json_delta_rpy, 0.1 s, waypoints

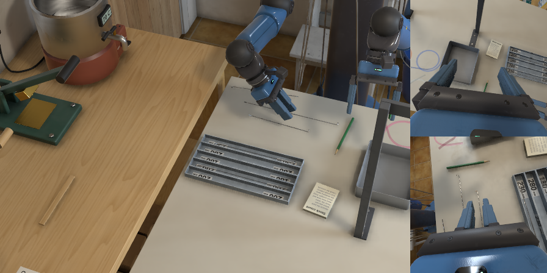R 458 -111 63, 8 63 -77, 99 -12 0, 22. L 536 110 198, 63 2 -78, 3 -100 0, 94. Camera 1756 120 1453, -62 -23 -75, -29 96 -5

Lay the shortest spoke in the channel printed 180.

{"right": {"position": {"x": -2.3, "y": 1.0, "z": -17.7}, "rotation": {"roll": 0.0, "pitch": 0.1, "yaw": 0.1}}, "left": {"position": {"x": -0.3, "y": 0.2, "z": 0.3}, "rotation": {"roll": 0.0, "pitch": 0.3, "yaw": -0.2}}}
